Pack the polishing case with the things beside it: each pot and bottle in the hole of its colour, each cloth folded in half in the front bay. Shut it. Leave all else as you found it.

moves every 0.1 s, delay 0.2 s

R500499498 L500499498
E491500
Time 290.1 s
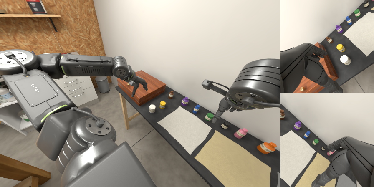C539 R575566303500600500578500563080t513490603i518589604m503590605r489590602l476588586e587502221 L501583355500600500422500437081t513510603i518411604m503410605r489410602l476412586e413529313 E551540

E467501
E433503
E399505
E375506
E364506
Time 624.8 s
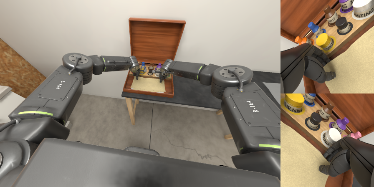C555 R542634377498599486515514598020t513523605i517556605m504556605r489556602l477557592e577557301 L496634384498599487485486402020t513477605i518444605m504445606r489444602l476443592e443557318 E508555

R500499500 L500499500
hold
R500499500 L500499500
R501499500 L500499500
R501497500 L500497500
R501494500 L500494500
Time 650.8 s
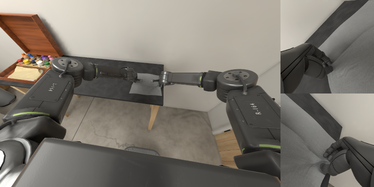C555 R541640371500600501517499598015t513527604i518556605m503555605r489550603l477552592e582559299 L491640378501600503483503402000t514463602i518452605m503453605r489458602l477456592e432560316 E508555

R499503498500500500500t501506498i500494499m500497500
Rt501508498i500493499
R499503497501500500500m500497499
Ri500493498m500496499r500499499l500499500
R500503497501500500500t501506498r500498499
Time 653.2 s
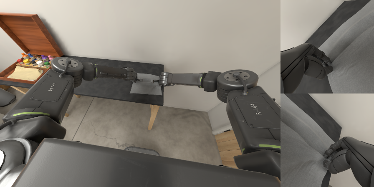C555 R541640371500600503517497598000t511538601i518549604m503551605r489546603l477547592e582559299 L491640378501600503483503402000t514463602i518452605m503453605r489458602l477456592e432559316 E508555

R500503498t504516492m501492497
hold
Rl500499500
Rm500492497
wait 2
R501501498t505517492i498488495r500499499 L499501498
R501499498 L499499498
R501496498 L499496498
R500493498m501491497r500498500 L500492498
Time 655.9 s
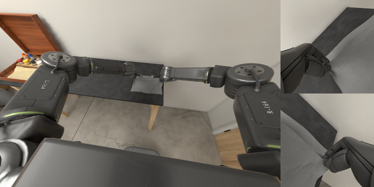C555 R540630371500600503517497598000t510538602i516548605m503548606r489541602l476544592e585553298 L491630378501600503483503402000t512458601i515450607m502455604r489460602l477458592e429554316 E508555

R500470499499500500500 L500470499e498482501
R500463499 L499463499499499500500e496477501
R500460498498499500500 L499460498499499501500
R499459496 L499459496498499501500
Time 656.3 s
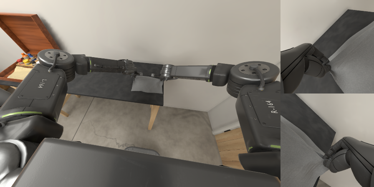C555 R541626370500600503518497598000t510538602i516548605m503548606r489541602l477543592e586550298 L492626378501600502483502402000t512458601i515450607m502455604r489460602l477458592e428551316 E508555

R499460491498499500500 L499460492
R498464484498500500500 L498464485498500500500
R497469477498500500500 L497468477498500500500
R496476469498500500500 L495476469497499500500
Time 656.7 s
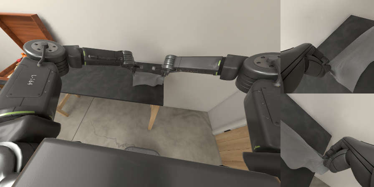C555 R540613370500600501517499599000t510538602i516548605m503548606r489541602l477543592e588542297 L491613377500600501484501401000t512458601i515450607m502455604r489460602l477458592e426543315 E508555

R495482465497499500500 L495482464e484486492
R495487461 L495487461497500501500i502520492e485487492
R495490460497500501500 L495490460
R495492459 L495491460497500501500
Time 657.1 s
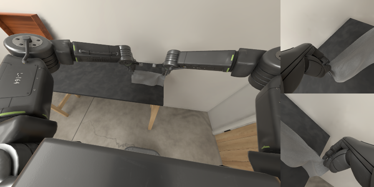C555 R539605362500600499517501599000t510538602i516548605m503548606r489541602l477543592e593537294 L490604369500600499484499401000t512458601i515450607m502455604r489460602l477458592e421538313 E508555

R495492459497500501500 L494492459
R495492459 L494492459497499500500
R494492460497499500500 L494492460
R495492463e506489493 L495493462e489493493
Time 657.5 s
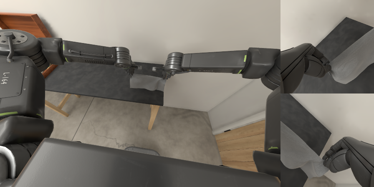C555 R537602350499600497516503599000t510538602i516548605m503548606r489541602l477543592e597534291 L489601357499600496484496401000t512458601i514450607m502455604r489460602l477458592e416535310 E508555

R496493467498499500500e503485494 L496493466498500501500
R497495473e499485496 L497495473
R498497481498500500500e498485497 L497496481498500501500
R499498488 L498498489
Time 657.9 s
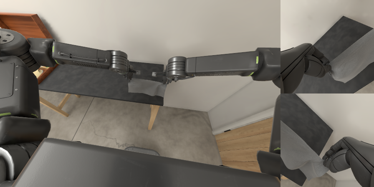C555 R536599338499600495516505599000t510538602i516548605m503548606r489541602l477543592e599531289 L487599346499600495485495401000t512458601i514450607m502455604r489460602l477458592e412533308 E508555

R499499494
hold
hold
hold
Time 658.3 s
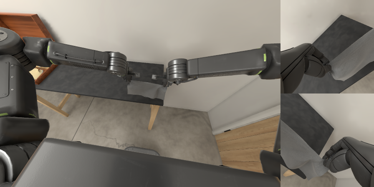C555 R535598334499600493516507599000t510538602i516548605m503548606r489541602l477543592e599527288 L486598341499600493485493401000t512458601i514450607m502455604r489460602l477458592e411532307 E508555

hold
hold
hold
hold
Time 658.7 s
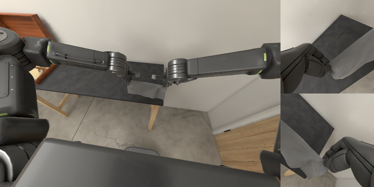C555 R535598334499600493516507599000t510538602i516548605m503548606r489541602l477543592e599526288 L486598341499600493485493401000t512458601i514450607m502455604r489460602l477458592e411532307 E508555

hold
hold
hold
B500503500
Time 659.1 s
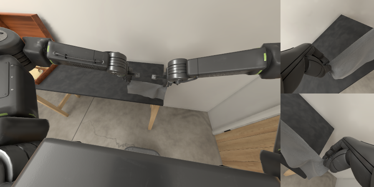C555 R535598334499600493516507599000t510538602i516548605m503548606r489541602l477543592e599526288 L486598341499600493485493401000t512458601i514450607m502455604r489460602l477458592e411532307 E508555

B500507500
B500512500
B500517500
B500521500
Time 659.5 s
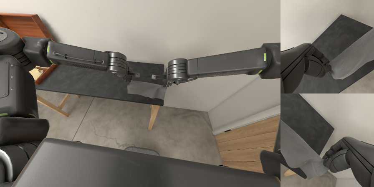C555 R535599334499600493516507599000t510538602i516548605m503548606r489541602l477543592e598527288 L486598341498600493485493401000t512458601i514450607m502455604r489460602l477458592e410532307 E508555

B500525500
B500529500
R500499499 B500533500
B499537500
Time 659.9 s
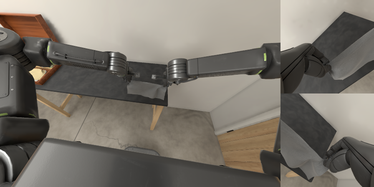C555 R535598334499600493516507599000t510538602i516548605m503548606r489541602l477543592e599527288 L486598341498600493485493401000t512458601i514450607m502455604r489460602l477458592e411532307 E508555

B499541500
B500545500
B500549500
B500552500
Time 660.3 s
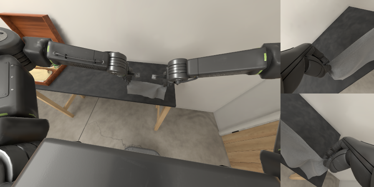C555 R535598334499600493516507599000t510538602i516548605m503548606r489541602l477543592e598526288 L486598341498600493485493401000t512458601i514450607m502455604r489460602l477458592e410532307 E508555

B500555499
B500557500
B499560500
B499563500
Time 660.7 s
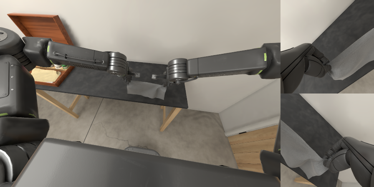C555 R535598334499600493516507599000t510538602i516548605m503548606r489541602l477543592e599526288 L486598341498600493485493401000t512458601i514450607m502455604r489460602l477458592e411532307 E508555

B500566499
B500568500
B499569500
B499571500
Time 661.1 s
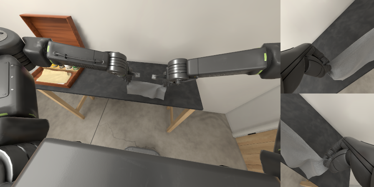C555 R535598334499600493516507599000t510538602i516548605m503548606r489541602l477543592e598526288 L486598341498600493485493401000t512458601i514450607m502455604r489460602l477458592e411532307 E508555

B500572500
B500574500
B499574500
B499575499
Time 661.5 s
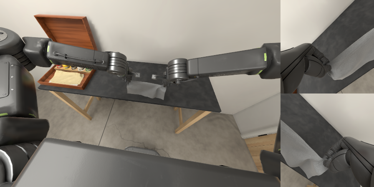C555 R535598334499600493516507599000t510538602i516548605m503548606r489541602l477543592e599526288 L486598341498600493485493401000t512458601i514450607m502455604r489460602l477458592e411532307 E508555

B500575500
B500575500
B500575500
B499575499
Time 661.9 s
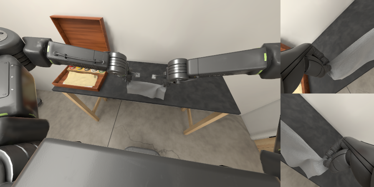C555 R535598334499600493516507599000t510538602i516548605m503548606r489541602l477543592e599526288 L486598341499600493485493401000t512458601i514450607m502455604r489460602l477458592e411532307 E508555

B499574500
B499572500
B500571500
B500570500
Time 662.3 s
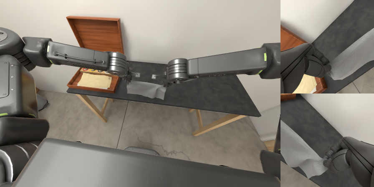C555 R535598334499600493516507599000t510538602i516548605m503548606r489541602l477543592e599526287 L486598341499600493485493401000t512458601i514450607m502455604r489460602l477458592e411532307 E508555

B500568500
B500566500
B500564499
B499561500
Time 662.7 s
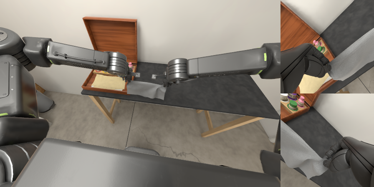C555 R535598334499600493516507599000t510538602i516548605m503548606r489541602l477543592e599526288 L486598341499600493485493401000t512458601i514450607m502455604r489460602l477458592e411532307 E508555

B499558500
B499555500
B500552499
B500549500
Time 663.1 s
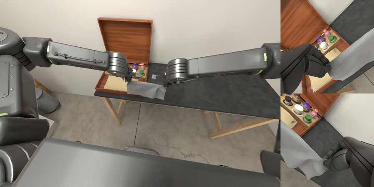C555 R535598334499600493516507599000t510538602i516548605m503548606r489541602l477543592e599526288 L486598341499600493485493401000t512458601i514450607m502455604r489460602l477458592e411532307 E508555

B500546500
B500542500
B500538500
B500534500
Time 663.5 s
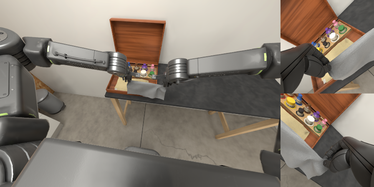C555 R535598334499600493516507599000t510538602i516548605m503548606r489541602l477543592e599526288 L486598341499600493485493401000t512458601i514450607m502455604r489460602l477458592e411532307 E508555

B500530500
B500526500
B499522500
B499517500
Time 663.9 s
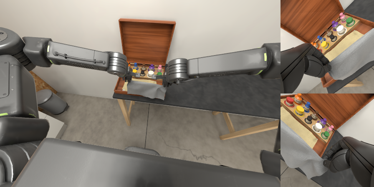C555 R535598334499600493516507599000t510538602i516548605m503548606r489541602l477543592e599526288 L487598341499600493485493401000t512458601i514450607m502455604r489460602l477458592e412532307 E508555

B500513500
B500508500
hold
hold
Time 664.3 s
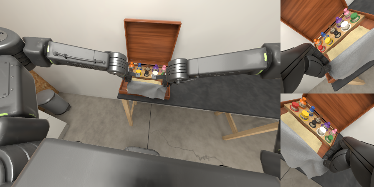C555 R535598334499600493516507599000t510538602i516548605m503548606r489541602l477543592e600526288 L487598341499600493485493401000t512458601i514450607m502455604r489460602l477458592e412532307 E508555

hold
hold
hold
hold
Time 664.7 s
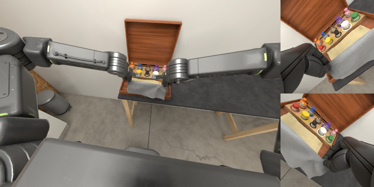C555 R535598334499600493516507599000t510538602i516548605m503548606r489541602l477543592e599526288 L486598341499600493485493401000t512458601i514450607m502455604r489460602l477458592e411532307 E508555

hold
hold
hold
R498501498 L498501497
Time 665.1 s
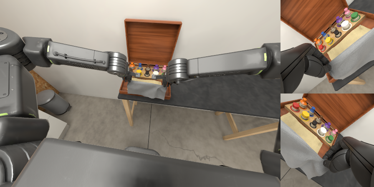C555 R535598334499600493516507599000t510538602i516548605m503548606r489541602l477543592e599526288 L486598341499600493485493401000t512458601i514450607m502455604r489460602l477458592e411532307 E508555

R495502496499500500500 L496503496499500500500
R491506493498499501500 L491507493498500500500
R487510491497499501500 L487510491497499500500
R488516493497499501500 L488516492497499500500
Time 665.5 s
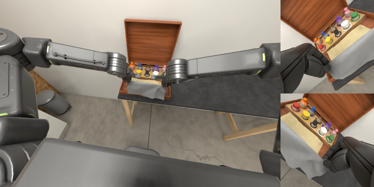C555 R534599333499600492516508598000t510538602i516548605m503548606r489541602l477543592e598527288 L486599341499600493485492401000t512458601i514450607m502455604r489460602l477458592e410533307 E508555

R491520497 L491520495497499500500
R496523503498500500500 L496522502
R500523508498500500500 L499522508498500500500
R502520514 L502520513
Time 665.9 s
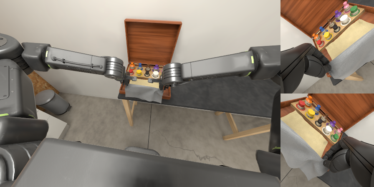C555 R531604332499599489515511598000t510538602i516548605m503548606r489541602l477543592e596529291 L482604339499599489486489402000t512458601i514450607m502455604r489460602l477458592e408535306 E508555

R503517517 L502518517
R503514520499500501500 L503515520499500500500
R503513521 L503513521e513503508
R504512522 L503512522e513504508
